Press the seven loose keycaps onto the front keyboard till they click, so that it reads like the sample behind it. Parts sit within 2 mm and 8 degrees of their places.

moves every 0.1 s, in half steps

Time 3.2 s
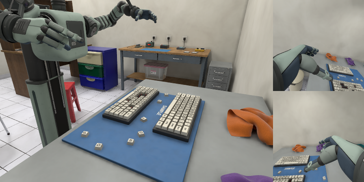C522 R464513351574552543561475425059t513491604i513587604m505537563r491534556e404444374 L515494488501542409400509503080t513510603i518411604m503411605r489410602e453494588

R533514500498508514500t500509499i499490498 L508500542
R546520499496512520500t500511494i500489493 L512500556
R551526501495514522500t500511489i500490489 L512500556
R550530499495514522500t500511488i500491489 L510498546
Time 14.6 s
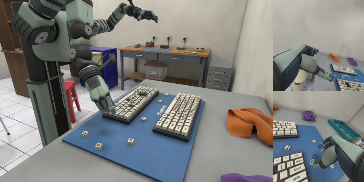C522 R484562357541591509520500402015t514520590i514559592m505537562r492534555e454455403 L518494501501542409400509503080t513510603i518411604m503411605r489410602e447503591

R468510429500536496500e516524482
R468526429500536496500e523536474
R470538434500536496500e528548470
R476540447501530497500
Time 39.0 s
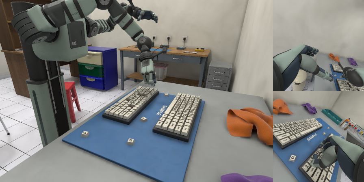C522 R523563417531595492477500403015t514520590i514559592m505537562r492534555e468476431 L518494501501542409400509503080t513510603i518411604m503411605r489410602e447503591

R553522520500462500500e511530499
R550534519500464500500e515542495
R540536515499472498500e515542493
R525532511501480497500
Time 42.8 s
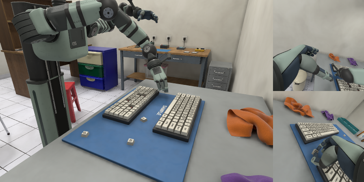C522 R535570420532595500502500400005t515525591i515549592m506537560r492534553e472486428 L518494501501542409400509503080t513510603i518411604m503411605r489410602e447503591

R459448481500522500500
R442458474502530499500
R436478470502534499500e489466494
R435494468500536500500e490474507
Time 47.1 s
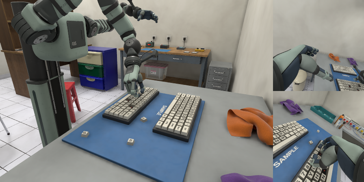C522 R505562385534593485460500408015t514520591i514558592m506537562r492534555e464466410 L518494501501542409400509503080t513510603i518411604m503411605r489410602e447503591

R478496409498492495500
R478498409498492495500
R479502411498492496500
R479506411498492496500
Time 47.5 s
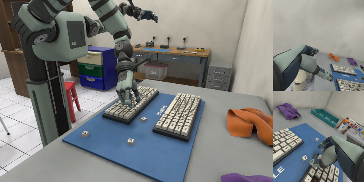C522 R501562365538591487466500406015t514520591i514558592m506537562r492534555e459464396 L518494501501542409400509503080t513510603i518411604m503411605r489410602e447503591

R480510408498492495500
R478524409498492495500
R480538412498492495500
R484540430498494496500
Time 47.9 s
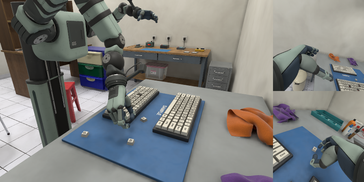C522 R497569346542590487472500404015t514520591i514558592m506537562r492534555e455467383 L518494501501542409400509503080t513510603i518411604m503411605r489410602e447503591

R489532452498496496500
R493522475
R494514487
R498506496
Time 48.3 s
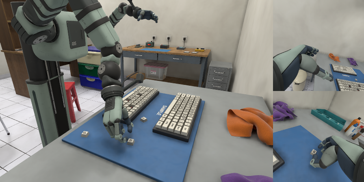C522 R496573341544589488473500404015t514520591i514558592m506537562r492534555e455471378 L518494501501542409400509503080t513510603i518411604m503411605r489410602e447503591

R497504499
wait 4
R498498501
hold
hold
hold
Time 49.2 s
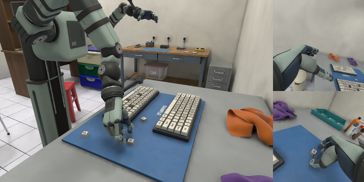C522 R496574341543589488473500404015t514520591i514558592m506537562r492534555e455471378 L518494501501542409400509503080t513510603i518411604m503411605r489410602e447503591

R505506496500498500500
R507510490
R505512491
R502512495
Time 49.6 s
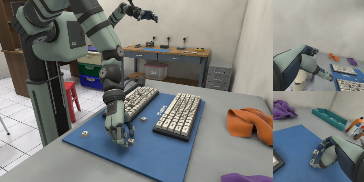C522 R498576340543589488474500403015t514520591i514558592m506537562r492534555e456473378 L518494501501542409400509503080t513510603i518411604m503411605r489410602e447503591

R499508498
hold
hold
Rt500502500i500498500
Rt501505500i501494500
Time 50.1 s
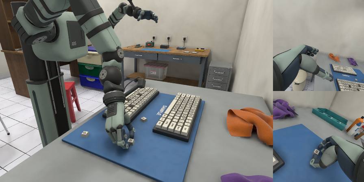C522 R498577340544589488474500403013t514521591i514558592m506537562r492534555e456474378 L518494501501542409400509503080t513510603i518411604m503411605r489410602e447503591

hold
Ri501494500
Rt500502500i500494500
Ri500494500
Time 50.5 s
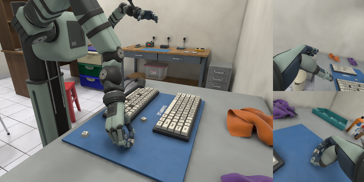C522 R498577340544589488474500403005t515525591i515550592m506537562r492534555e456474378 L518494501501542409400509503080t513510603i518411604m503411605r489410602e447503591

Rt500502500i501494500
Rt500499499i500498499
Rm500500499r500500499
Rm500500498
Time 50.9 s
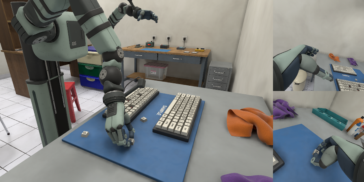C522 R498577340543589488474500403006t515524590i515548592m506537562r492534555e456474378 L518494501501542409400509503080t513510603i518411604m503411605r489410602e447503591

Rt500502500i500498499r500500498
Rt500502500
hold
R497498499
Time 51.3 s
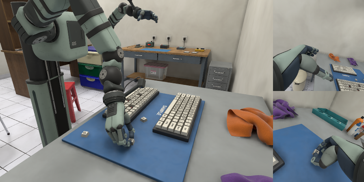C522 R498577340544589488474500403005t515525591i515549592m506537561r492534553e456474378 L518494501501542409400509503080t513510603i518411604m503411605r489410602e447503591

R497488499
R497476499
R497458503500494500500
R497448508500488500500
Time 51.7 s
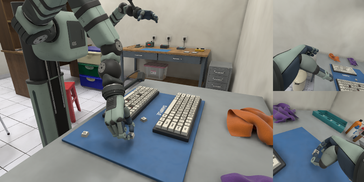C522 R498570340544589489477500403005t515525591i515549592m506537561r492534553e454470378 L518494501501542409400509503080t513510603i518411604m503411605r489410602e447503591

R497450512500478500500
R496460520500468500500
R497476523500462500500
R497490521500460500500
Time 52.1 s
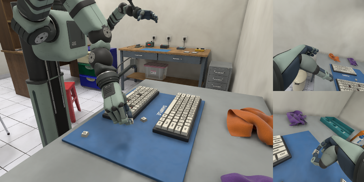C522 R498563345545589500501500400005t515525591i515549592m506537561r492534553e445461376 L518494501501542409400509503080t513510603i518411604m503411605r489410602e447503591

R497496521500460500500
R497498523502462499500
R497498523502462499500
R497496523500462500500
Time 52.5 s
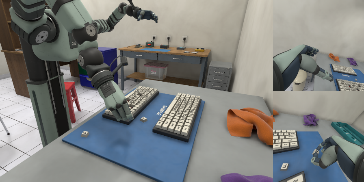C522 R497562351543589514530500405005t515525591i515549592m506537561r492534553e436459370 L518494501501542409400509503080t513510603i518411604m503411605r489410602e447503591

R496496524500460500500
R497496523500460500500
R497498523500462500500
R498498525500462500500e467510476
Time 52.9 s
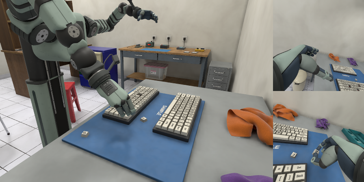C522 R497562356538589526556500417005t515525591i515549592m506537561r492534553e428460364 L518494501501542409400509503080t513510603i518411604m503411605r489410602e447503591

R496498526500460500500e470512477
R497498523498460501500e476510480
R498498525500462500500
R498498525500462500500
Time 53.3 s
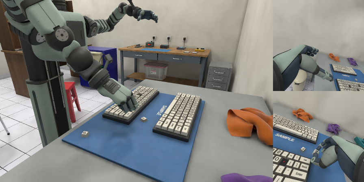C522 R497562362528589536578500438005t515525591i515549592m506537561r492534553e422462360 L518494501501542409400509503080t513510603i518411604m503411605r489410602e447503591

R498498525500460500500
R499498527500460500500
R498498525500462500500
R498500525500462500500
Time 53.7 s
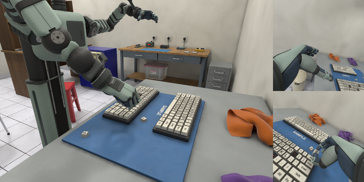C522 R496561368517589542593500463005t515525591i515549592m506537561r492534553e422464358 L518494501501542409400509503080t513510603i518411604m503411605r489410602e447503591

R499500527500462500500
R497500528500462500500
R497500528500462500500
R499500527500462500500
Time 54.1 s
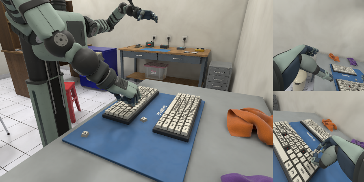C522 R496562374504589545600500492005t515525591i515549592m506537561r492534553e424466358 L518494501501542409400509503080t513510603i518411604m503411605r489410602e447503591

R499500527500460500500
R497500528500460500500
R498500529500462500500
R500500529500462500500
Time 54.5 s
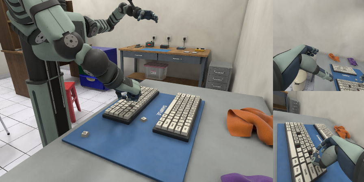C522 R495562380490589544598500522005t515525591i515549592m506537561r492534553e430467359 L518494501501542409400509503080t513510603i518411604m503411605r489410602e447503591

R500500529500462500500
R497502528500462500500
R495502528500462500500
R495502528500462500500
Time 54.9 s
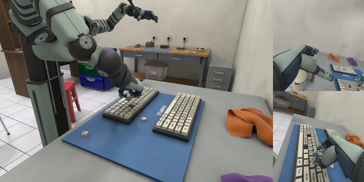C522 R495562386478589539587500549005t515525591i515549592m506537561r492534553e436470362 L518494501501542409400509503080t513510603i518411604m503411605r489410602e447503591

R498502529500462500500
R498502529500462500500
R497502528500462500500
R497502528500462500500
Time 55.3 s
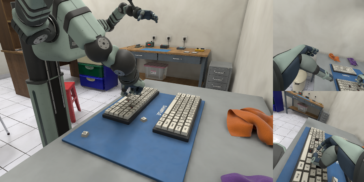C522 R494563392467589531569500572005t515525591i515549592m506537561r492534553e444472365 L518494501501542409400509503080t513510603i518411604m503411605r489410602e447503591

R495502528500462500500
R495504528500462500500
R497512523500470500500
R497520517500480500500
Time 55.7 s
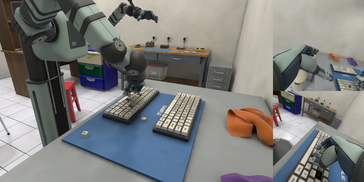C522 R494565397461589522549500587005t515525591i515549592m506537561r492534553e451476370 L518494501501542409400509503080t513510603i518411604m503411605r489410602e447503591

R497520508500490500500
R497516503500494500500
R497508499
R497502499
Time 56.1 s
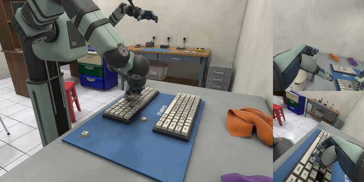C522 R493568398460589521545500589005t515525591i515549592m506537561r492534553e453478371 L518494501501542409400509503080t513510603i518411604m503411605r489410602e447503591

hold
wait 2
R499502498500502500500
R499504498
R498508501500502500500
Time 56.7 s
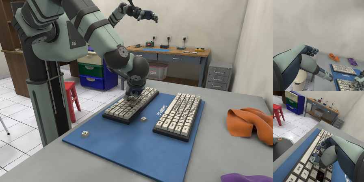C522 R494569398460589521546500589005t515525591i515549592m506537561r492534553e453479371 L518494501501542409400509503080t513510603i518411604m503411605r489410602e447503591

R498508501
R497508499
R497504499
hold
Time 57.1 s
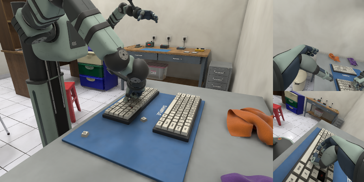C522 R494571398460589521547500588005t515525591i515549592m506537561r492534553e454480371 L518494501501542409400509503080t513510603i518411604m503411605r489410602e447503591

R498500501i500499499
Rt500501500i500499500
Rt500499500i500501500
hold
Rt500498500i500502500
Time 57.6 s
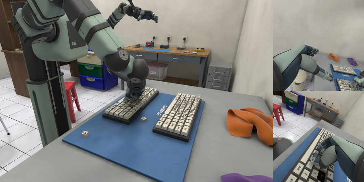C522 R494571398460589521547500588006t515524591i515549592m506537561r492534553e454480371 L518494501501542409400509503080t513510603i518411604m503411605r489410602e447503591

Rt499496500i499507500m500500501r500500501
Rt499493500i499509499
Rt499495499r500500502
Rt500499499m500500501
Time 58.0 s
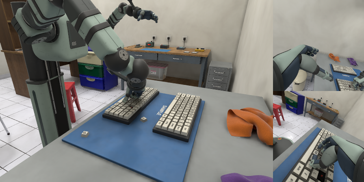C522 R494571398460589521547500588016t514518590i514558592m506537561r492534555e454480371 L518494501501542409400509503080t513510603i518411604m503411605r489410602e447503591

Rt500502500
hold
hold
hold
R497492499
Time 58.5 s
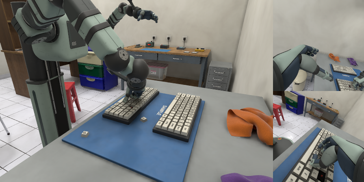C522 R494571398460589521547500588015t514520591i514558591m506537562r492534555e454480371 L518494501501542409400509503080t513510603i518411604m503411605r489410602e447503591

R497482497
R500468491499502498500
R508458479498506495500
R517466455495514489500
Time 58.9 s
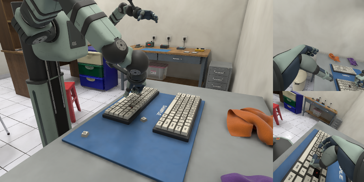C522 R495564395463590521550500587015t514520591i514558591m506537562r492534555e451476370 L518494501501542409400509503080t513510603i518411604m503411605r489410602e447503591

R524482436492520486500
R529496428489524485500
R530504427488524483500
R530520427488522483500
